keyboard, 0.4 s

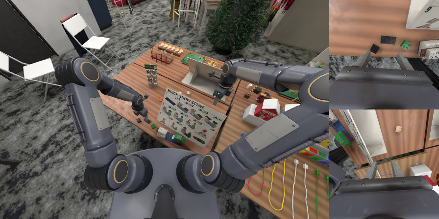R 315 530 391, 7 99 -7, 70 1 71, 42. L -170 734 397, 0 100 0, 81 0 -59, 79. Base. Head 0 58. Camera 836, 0 85 53, 100 0 0

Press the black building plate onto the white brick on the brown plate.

R> d52 f53 w25 i1 e5 j1 L> d16 f22 w6
